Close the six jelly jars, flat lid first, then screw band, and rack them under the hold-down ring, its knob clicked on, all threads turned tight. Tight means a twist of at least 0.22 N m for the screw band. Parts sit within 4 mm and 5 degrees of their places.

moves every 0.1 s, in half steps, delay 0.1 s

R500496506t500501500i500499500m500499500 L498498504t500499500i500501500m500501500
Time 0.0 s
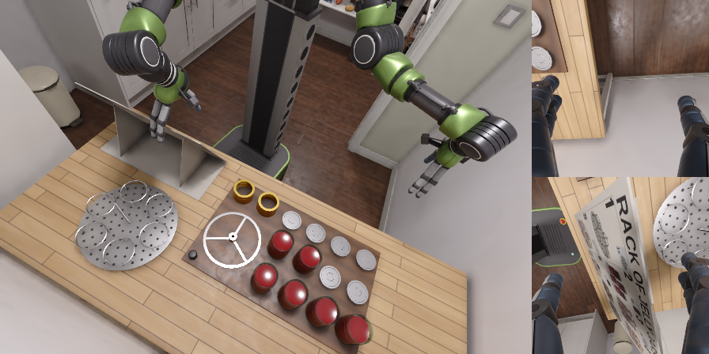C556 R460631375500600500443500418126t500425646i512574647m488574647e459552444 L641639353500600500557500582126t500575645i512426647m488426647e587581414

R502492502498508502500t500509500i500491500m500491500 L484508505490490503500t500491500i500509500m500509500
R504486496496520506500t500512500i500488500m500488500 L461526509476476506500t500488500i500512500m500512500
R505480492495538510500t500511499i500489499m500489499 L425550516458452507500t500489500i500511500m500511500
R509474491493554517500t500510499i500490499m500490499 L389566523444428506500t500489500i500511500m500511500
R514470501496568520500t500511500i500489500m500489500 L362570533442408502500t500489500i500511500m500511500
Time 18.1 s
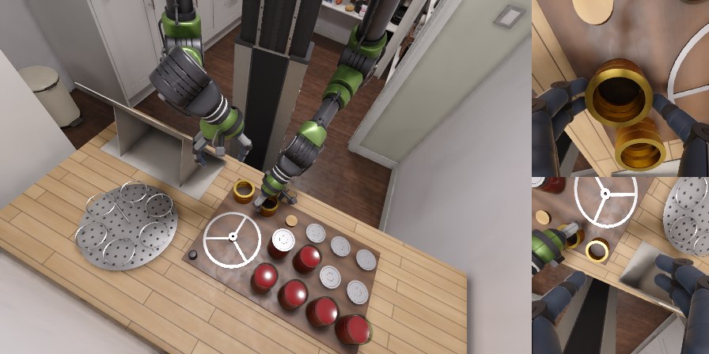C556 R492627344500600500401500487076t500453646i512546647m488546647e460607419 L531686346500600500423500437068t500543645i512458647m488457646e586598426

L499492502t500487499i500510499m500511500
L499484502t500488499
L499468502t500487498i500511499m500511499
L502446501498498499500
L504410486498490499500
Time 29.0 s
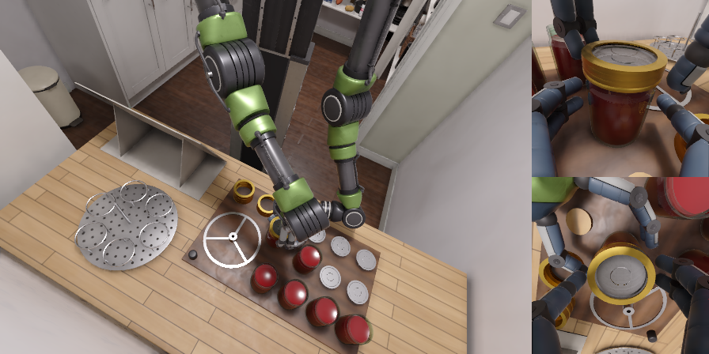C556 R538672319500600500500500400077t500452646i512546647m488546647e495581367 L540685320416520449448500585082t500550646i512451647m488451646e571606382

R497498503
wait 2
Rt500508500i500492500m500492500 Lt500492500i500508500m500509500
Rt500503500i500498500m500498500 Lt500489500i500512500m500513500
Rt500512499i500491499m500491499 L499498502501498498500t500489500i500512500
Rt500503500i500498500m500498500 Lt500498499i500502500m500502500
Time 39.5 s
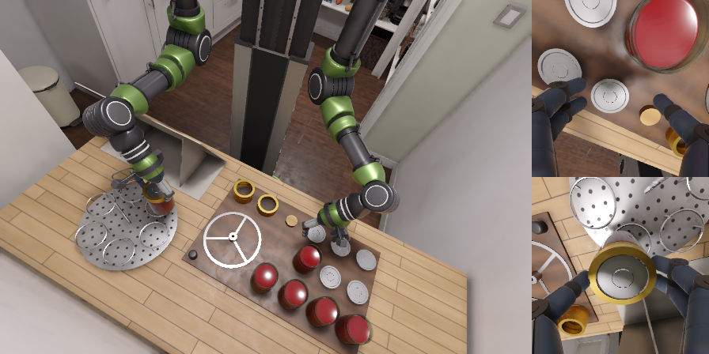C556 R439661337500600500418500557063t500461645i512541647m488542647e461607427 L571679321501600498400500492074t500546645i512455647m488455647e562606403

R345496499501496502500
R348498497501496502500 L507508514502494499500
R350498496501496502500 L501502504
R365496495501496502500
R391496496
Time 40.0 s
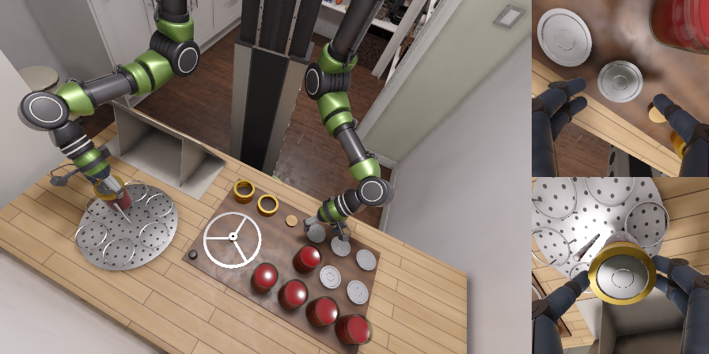C556 R411661337500600500417500555063t500461645i512541646m488542647e452606413 L572681324501600500401501487074t500546645i512455647m488455647e561606405

R426494497
R463494501
R485494500
hold
hold
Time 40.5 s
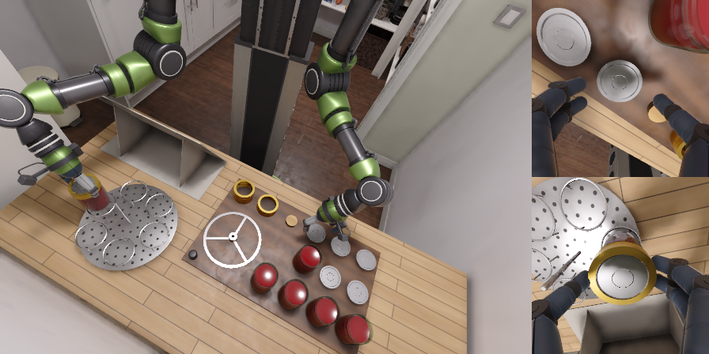C556 R402661336499600501416499555063t500461645i512541647m488542647e446605409 L572681324502600500401502488074t500546645i512455647m488455647e561606406

hold
hold
R502496501
R504496501
hold
R504496501
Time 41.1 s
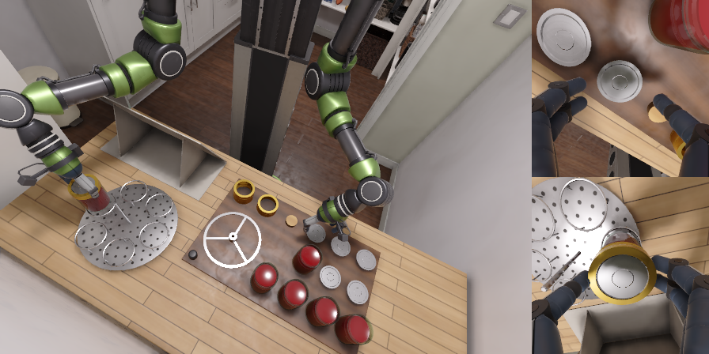C556 R402661336499600501416499555063t500461645i512541647m488542647e447605409 L572681324502600500401502488074t500546645i512455647m488455647e561606406

hold
hold
hold
R501512502 L501514502t500499501i500499500
R501528504 L503530503t500495500i500502500m500503500
R501544504 L503542503t500499500m500502500
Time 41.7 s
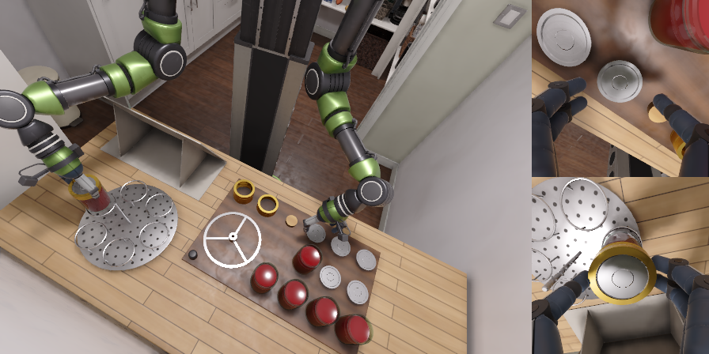C556 R402663336499600501416499555063t500461645i512541647m488542647e447605409 L572683324501600500401502488072t500544646i512455647m488455647e561606405

R501548504 L504546501t500496500i500503500m500504500
R501544502 L502544501t500501500i500501500m500500499
R501538502 L502540501m500499500
R501524502 L501526502t500502500
hold
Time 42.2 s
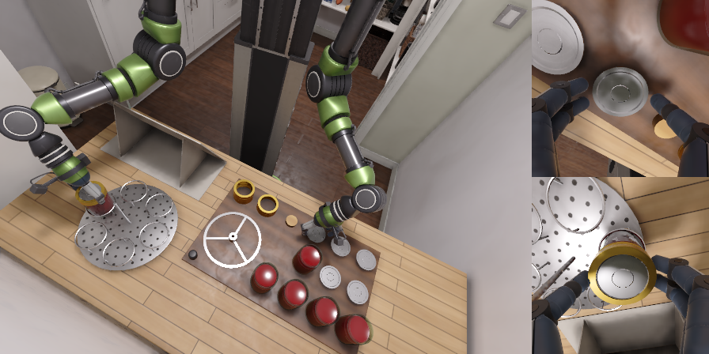C556 R402673336500600501416499555063t500461645i512541646m488542647e446605408 L572692324501600500401502488070t500544646i512457647m488456647e562606403

hold
Rt500528494i500476495m500475495
L499500502
hold
R499502502500498500500t500515498i500487498m500487498 Lt500495500i500505500m500505500
Rt500501500i500500501m500500501
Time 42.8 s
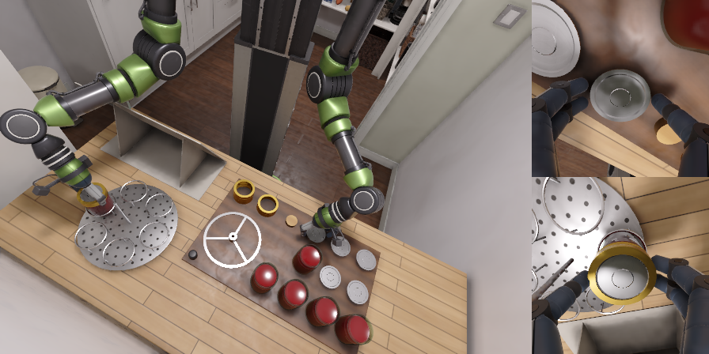C556 R402673336499600501416499554064t500460645i512541646m488542646e446605408 L572692324501600500401502488069t500543646i512458647m488457647e562606403

Rt500499500i500502500m500502500 Lt500495500m500505500
Rt500498500i500503500m500503500 Lt500498500m500501500
R501490504t500497500i500503500m500503500 Lm500501500
R504466509t500494500i500505500m500504500 L500498500500498500500t500498500i500502500m500502500
R517440521502498501500t500494500i500503500m500502500
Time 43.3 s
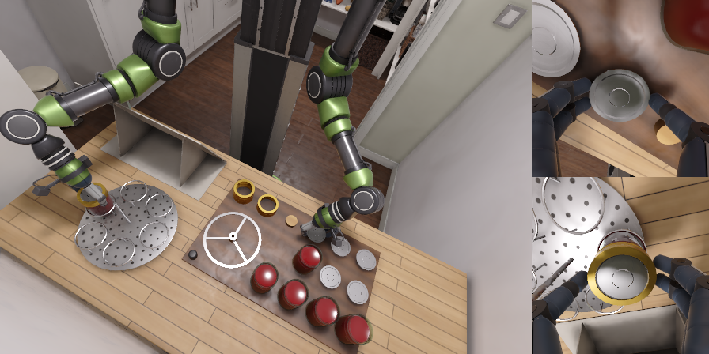C556 R402671337499600501416499554073t500456645i512545647m488546647e446605408 L572692324502600500401502487063t500540646i512460647m488460647e562606403

R542424538503494503500t500496501 L501496502500500500500
R572416550505492503500t500499501 L501490502t500497500
R598412553505492503500 L501482502
R615408551505494503500 L501470502
R622408547 L501460502
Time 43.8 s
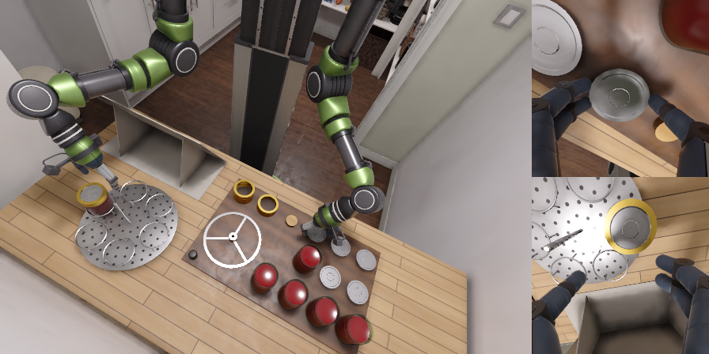C556 R416655345497600503414496550078t500452646i512547647m488547647e457607419 L572690324502600500401502487062t500539646i512460647m488461647e562606403

R625408545504498501500 L500446500
R627410546502498501500 L499434498
R627410550504496499500 L497424497
R627412552505494497500 L495418495
R628416554506492493500 L491418487
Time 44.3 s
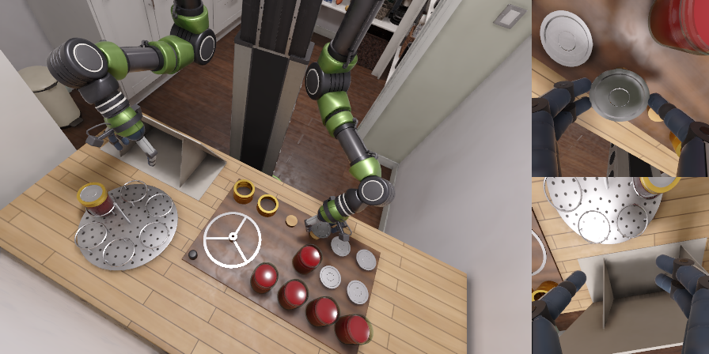C556 R442636354495600505413493548077t500452646i512547647m488547647e465606433 L572677323502600500401502487062t500539646i512460647m488461647e561606406

R629422559506490491500 L485422478
R630440565504480491500 L475436460
R631466576502464492500 L466460448
R627502585500448494500 L460480438
R620536594496434493500 L457492435
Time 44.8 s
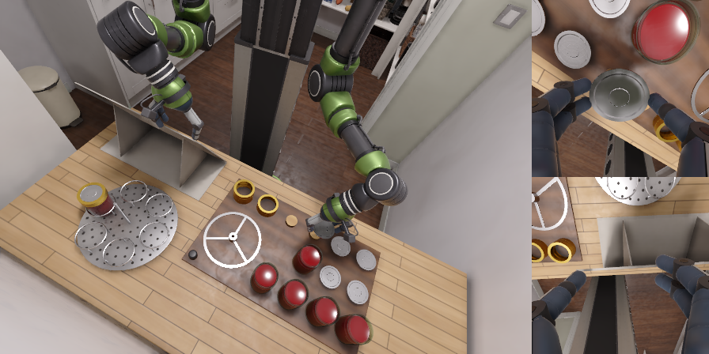C556 R471626369497600506404496527077t500452646i512547647m488547647e463603448 L566665314502600501401502487062t500539646i512460647m488461647e564607401

R608562594494424492500 L460496438
R595578593492420492500 L466498448
R576578582493426494500 L473498460
R555568564493442494500 L479498470
R534548542495460495500 L487500480
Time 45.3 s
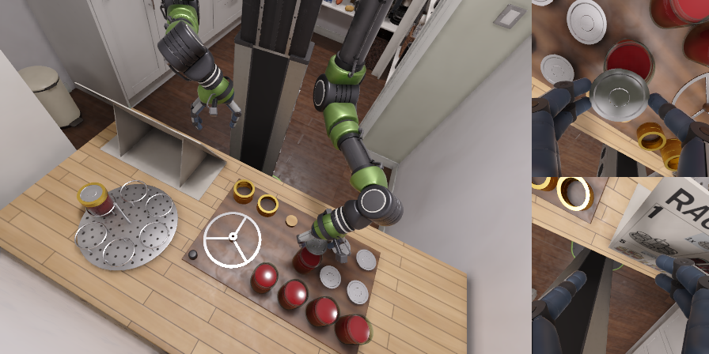C556 R487639384498600501402498481077t500452646i512547647m488547647e449597463 L560665305502600501401502487062t500539646i512460647m488461647e566607392

R519526524
L499500498
L500498500498500501500
L499498502
hold
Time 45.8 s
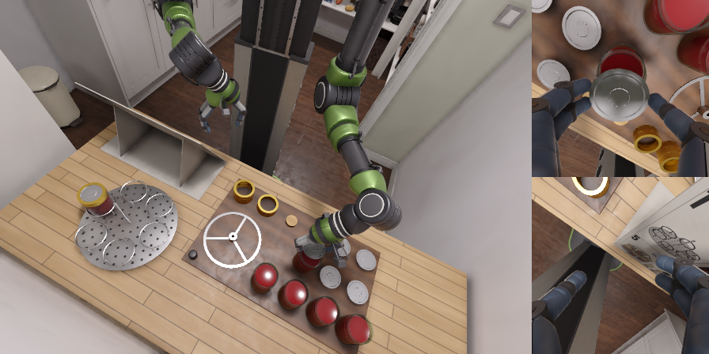C556 R489642387500600500404500472077t500452646i512547647m488547647e446596464 L559665303501600500401501487062t500539646i512460647m488461647e566607391

L499500502500500500500
hold
L501502498
L500506492
L502512486
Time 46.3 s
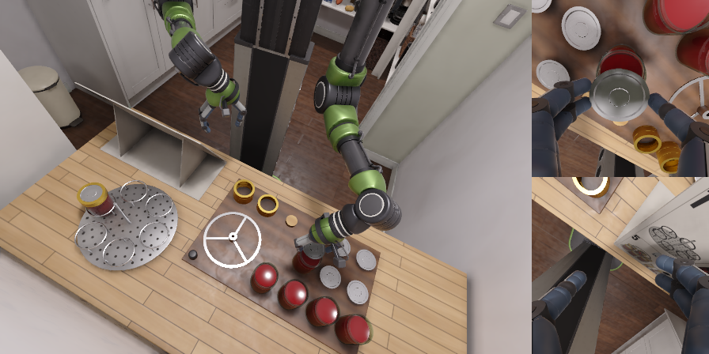C556 R489642387500600500404500472077t500452646i512547647m488547647e446596464 L559666303501600500401501487062t500539646i512460647m488461647e566607391

L503516482
L502522484
L501530490
L501530498
hold
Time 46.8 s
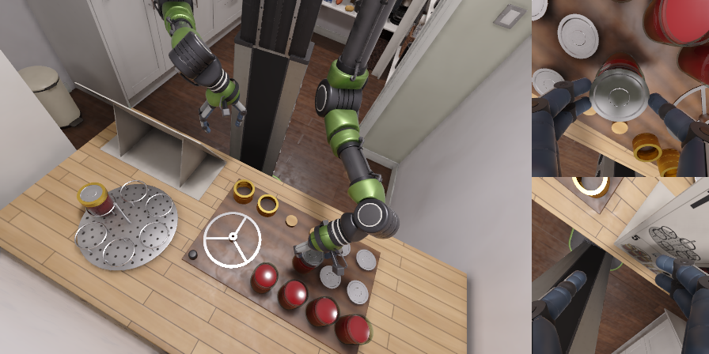C556 R489642387500600500404500472077t500452646i512547647m488547647e446596464 L559671300501600500401501487062t500539646i512460647m488461647e566607387

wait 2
L499500502
hold
Lt500499500m500501500
Li500501500
Lt500501500i500499500m500499500
Lt500502500i500497500m500498500
L499496502t500504500i500496500m500496500
L491480510t500505500i500495500m500495500
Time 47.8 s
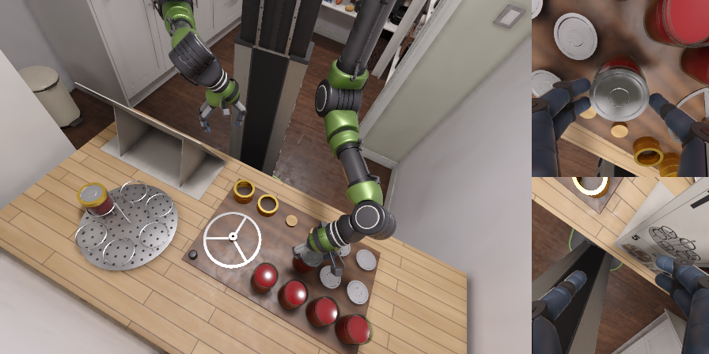C556 R489642387500600500404500472077t500452646i512547647m488547647e446596464 L559672300501600500401501487066t500542646i512458647m488459647e566607387

L479464525t500506500i500495500m500495500
L449466559
L422480593
L401496619
L392504629
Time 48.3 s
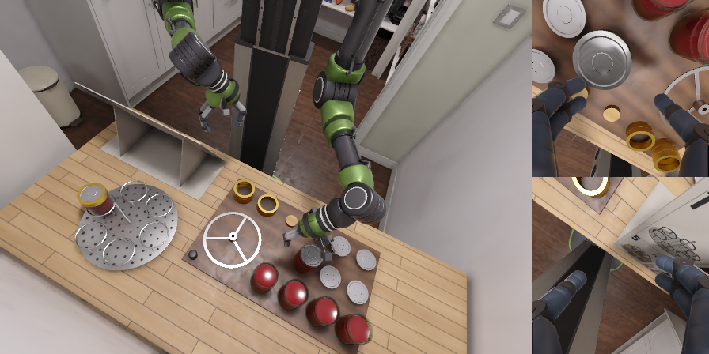C556 R489642387500600500404500472077t500452646i512547647m488547647e446596464 L546667315502600500401502487077t500547646i512453647m488454647e566607401

L389510632
L388516634
L389522632
L392526629501500504500
L398528622
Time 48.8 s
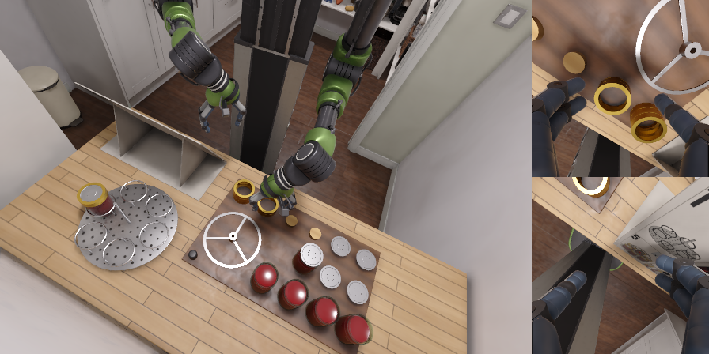C556 R489642387500600500404500472077t500452646i512547647m488547647e446596464 L525670339502600500401502487077t500547646i512453647m488454647e578602418

L404530613
L422526591
L441522567
L465514538
hold
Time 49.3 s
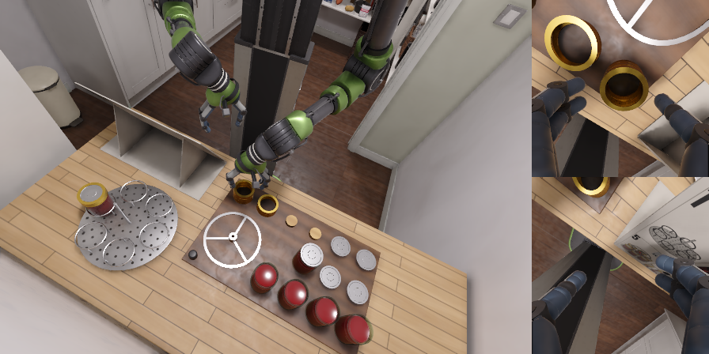C556 R489642387500600500404500472077t500452646i512547647m488547647e446596464 L510675357501600500401501487077t500547646i512453647m488454647e591601414

L494502507
L499500502499500502500
hold
hold
hold
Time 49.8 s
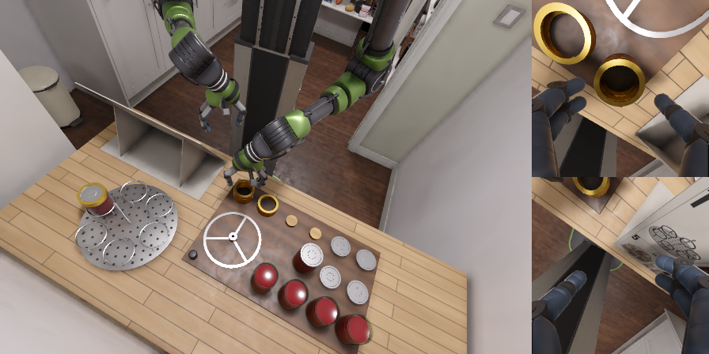C556 R489642387500600500404500472077t500452646i512547647m488547647e446596464 L510676358500600500401500487077t500547646i512453647m488454647e591601414

L500514500
L500528500
L501540498
L501544498
L500542500
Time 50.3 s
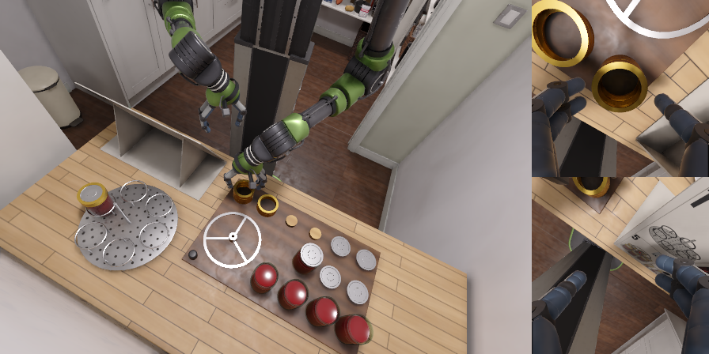C556 R489642387500600500404500472077t500452646i512547647m488547647e446596464 L510682357500600500401500487077t500547646i512453647m488454647e590601413

L500536500
L500524500
hold
hold
hold
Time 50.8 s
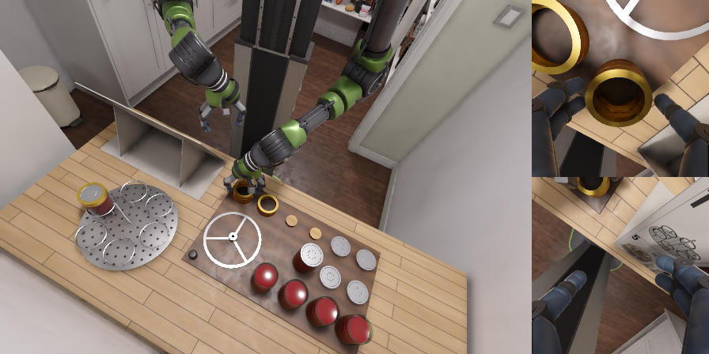C556 R489642387500600500404500472077t500452646i512547647m488547647e446596464 L510686357500600500401500487077t500547646i512453647m488454647e589602412

hold
Lt500492500i500507500m500508500
Lt500499500i500500499m500501500
Lt500495499i500504499m500504499
Lt500496500i500505500m500505500
Lt500495500i500505500
Lt500501500i500505500m500500501
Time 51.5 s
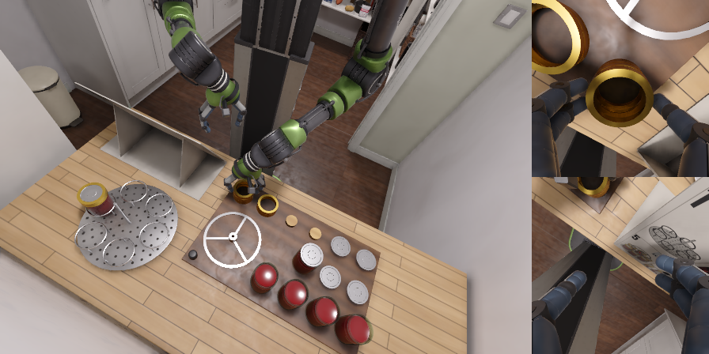C556 R489642387500600500404500472077t500452646i512547647m488547647e446596464 L510686357500600500401500487067t500543646i512458647m488458647e589602412

L499494502t500495500i500502500m500503500
L500488500t500490499i500506500m500507499
L500470500500498500500t500485498i500508499m500510498
L502450499500494500500t500487498i500509499
L512418485500480500500t500487498i500511499m500511499
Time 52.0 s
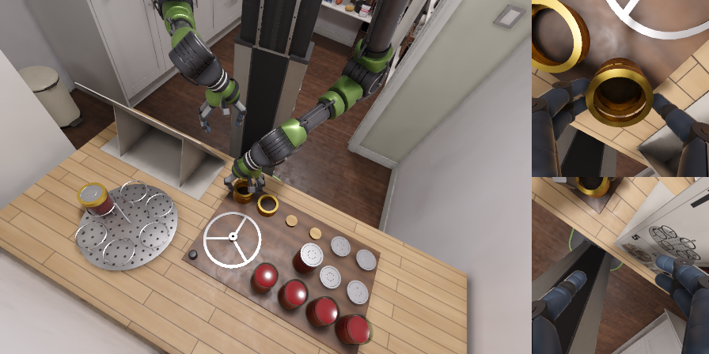C556 R489642387500600500404500472077t500452646i512547647m488547647e446596464 L510683357500600500401500487065t500541645i512459647m488459647e590601413

L527398468500464500500
L552402437500448500500
L573424412500438500500
L589454391500432500500
L598476381501432498500
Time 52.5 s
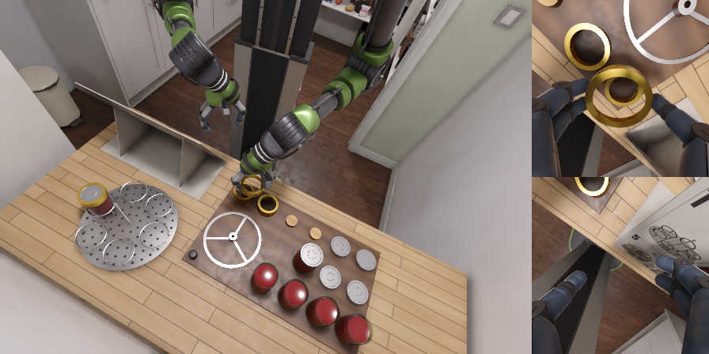C556 R489642387500600500404500472077t500452646i512547647m488547647e446596464 L518666347499600500409500458065t500540645i512459647m488459646e587600421

L601492376499432498500
L603498374499434498500
L603502374499432498500
L603500374499434498500
L600500379499434498500
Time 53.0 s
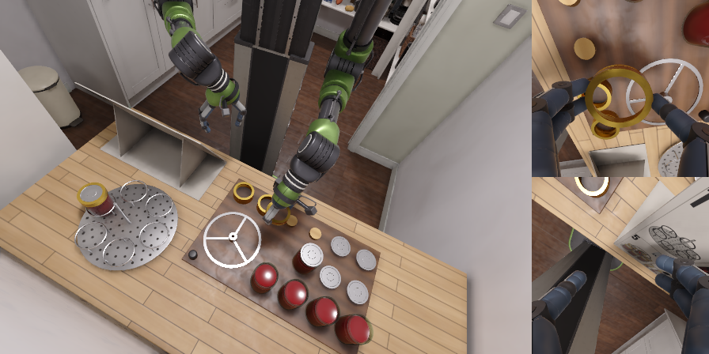C556 R489642387500600500404500472077t500452646i512547647m488547647e446596464 L538664322499600501439500421065t500540645i512459647m488459646e572604417

L594500386499438498500
L578500407499450498500
L558500428499462498500
L535500460
L517500482
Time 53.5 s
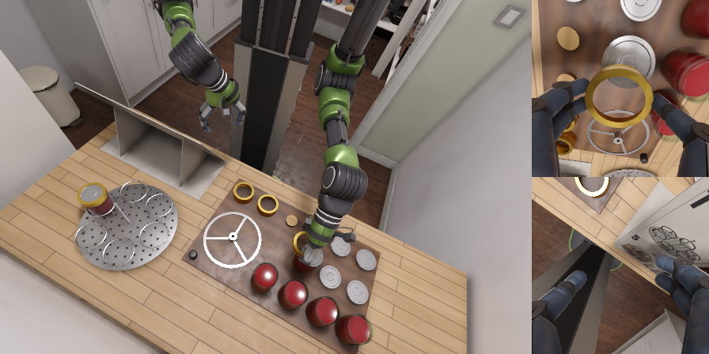C556 R489642387500600500404500472077t500452646i512547647m488547647e446596464 L555664302499600501472500404065t500540645i512459647m488459646e566606404

hold
hold
hold
hold
L506506500501494498500
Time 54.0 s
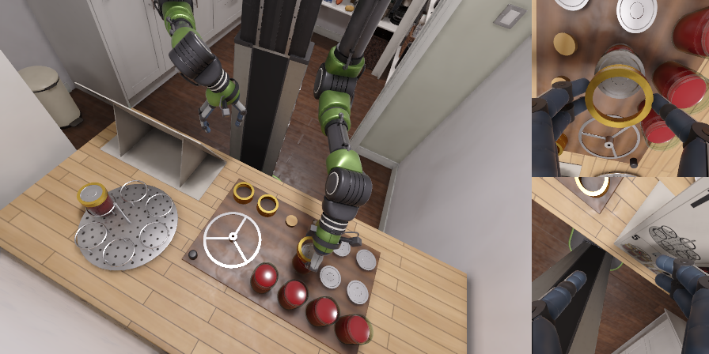C556 R489642387500600500404500472077t500452646i512547647m488547647e446596464 L556664300500600500474500403065t500540645i512459647m488459646e566606403

L513510497501490496500
L518514496501488496500
L518514496501490496500
L513516497501492498500
L508518500501496498500
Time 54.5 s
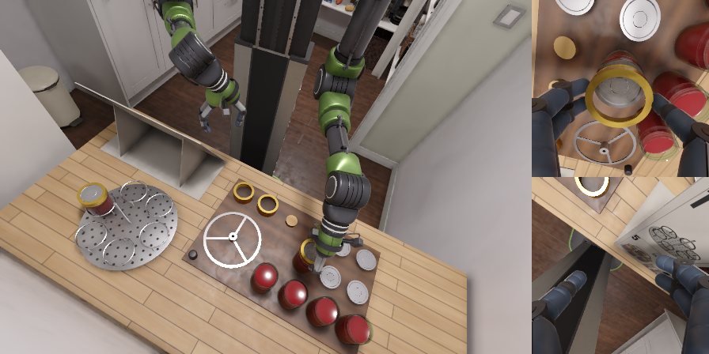C556 R489642387500600500404500472077t500452646i512547647m488547647e446596464 L559667299502600501481501402065t500540645i512459647m488459646e566606402

L504520501
L502522501
L500522500
L499522502500504500500
L499516502500530500500
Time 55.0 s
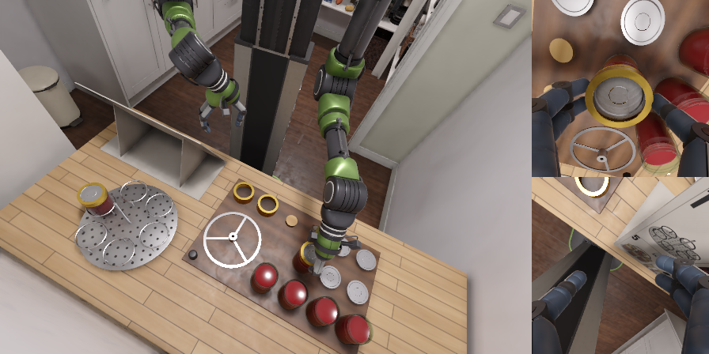C556 R489642387500600500404500472077t500452646i512547647m488547647e446596464 L559671299503600501481502402065t500540645i512459647m488459646e566607402

L499510502500560500500
L499504502500592500500
L499504504500612500500
L499504504500622500500
L499504502500626500500
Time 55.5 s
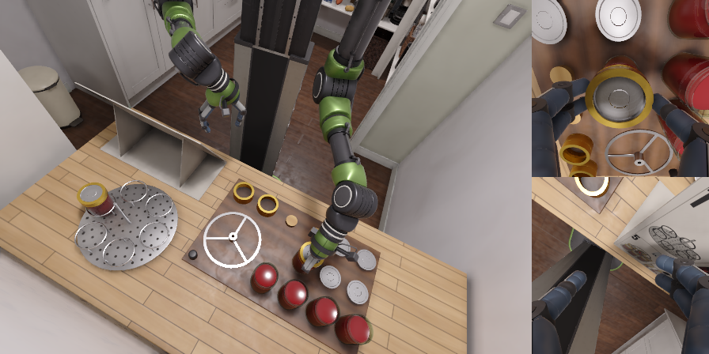C556 R489642387500600500404500472077t500452646i512547647m488547647e446596464 L559672300504600499429502429065t500541645i512459647m488459647e565607398

R502500501 L499504502501628502500
L499504502501628502500
L499504504502628501500
R500500500 L499504504502626501500
L499504504502612501500
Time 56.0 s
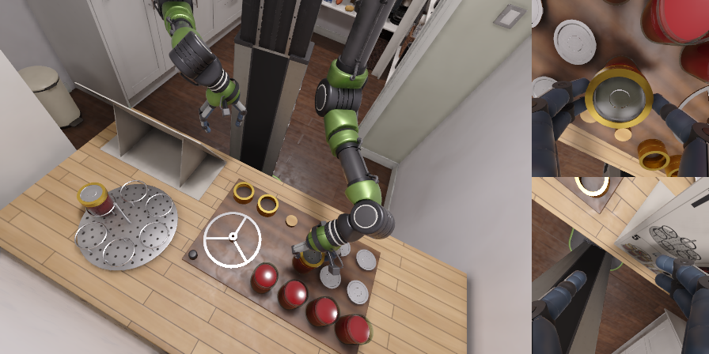C556 R489642387500600500404500472077t500452646i512547647m488547647e446596464 L559672300502600496401503511065t500541645i512459647m488459647e566607385

L499502504502592501500
L501502502502560501500
hold
hold
hold
